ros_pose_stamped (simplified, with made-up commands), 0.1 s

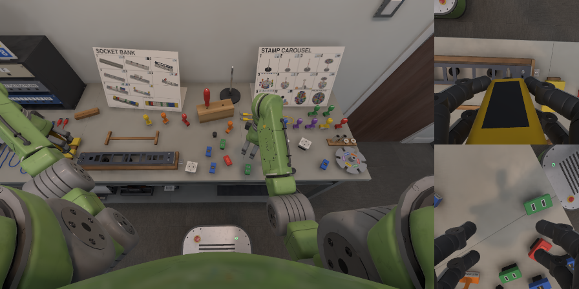R 467 -159 125, 0 0 -100, -84 54 0, 64, tips 18 -40 147, 18 40 146, -18 40 146, -18 -40 146. L 428 563 227, -2 0 -100, 0 100 0, 34, tips 19 25 146, 18 -24 146, -18 -22 145, -18 28 145. Base. Camera 100 1 802, 49 -1 -87, -2 -100 0
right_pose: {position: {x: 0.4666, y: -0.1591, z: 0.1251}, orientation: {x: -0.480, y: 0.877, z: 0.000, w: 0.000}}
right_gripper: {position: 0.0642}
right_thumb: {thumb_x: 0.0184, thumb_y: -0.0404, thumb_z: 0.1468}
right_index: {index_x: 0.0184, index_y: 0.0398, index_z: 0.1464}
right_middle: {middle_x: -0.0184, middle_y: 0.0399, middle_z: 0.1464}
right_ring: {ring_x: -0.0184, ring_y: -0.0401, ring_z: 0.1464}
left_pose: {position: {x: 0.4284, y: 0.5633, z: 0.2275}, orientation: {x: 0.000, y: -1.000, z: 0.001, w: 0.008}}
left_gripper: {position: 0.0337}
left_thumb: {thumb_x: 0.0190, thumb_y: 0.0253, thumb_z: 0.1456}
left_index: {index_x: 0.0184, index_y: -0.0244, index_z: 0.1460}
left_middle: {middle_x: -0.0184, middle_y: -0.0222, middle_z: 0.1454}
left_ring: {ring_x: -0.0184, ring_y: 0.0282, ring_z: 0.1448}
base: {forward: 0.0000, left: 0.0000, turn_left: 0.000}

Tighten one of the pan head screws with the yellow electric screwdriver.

right_pose: {position: {x: 0.4664, y: -0.1591, z: 0.1253}, orientation: {x: -0.480, y: 0.877, z: 0.000, w: 0.000}}
right_gripper: {position: 0.0639}
right_thumb: {thumb_x: 0.0184, thumb_y: -0.0403, thumb_z: 0.1468}
right_index: {index_x: 0.0184, index_y: 0.0402, index_z: 0.1463}
right_middle: {middle_x: -0.0184, middle_y: 0.0402, middle_z: 0.1463}
right_ring: {ring_x: -0.0184, ring_y: -0.0404, ring_z: 0.1464}
left_pose: {position: {x: 0.4326, y: 0.5662, z: 0.2294}, orientation: {x: 0.000, y: -1.000, z: 0.001, w: 0.007}}
left_gripper: {position: 0.0188}
left_thumb: {thumb_x: 0.0184, thumb_y: -0.0145, thumb_z: 0.1238}
left_index: {index_x: 0.0194, index_y: 0.0274, index_z: 0.1091}
left_middle: {middle_x: -0.0174, middle_y: 0.0258, middle_z: 0.1125}
left_ring: {ring_x: -0.0164, ring_y: -0.0118, ring_z: 0.1277}
base: {forward: 0.0001, left: -0.0003, turn_left: 0.000}
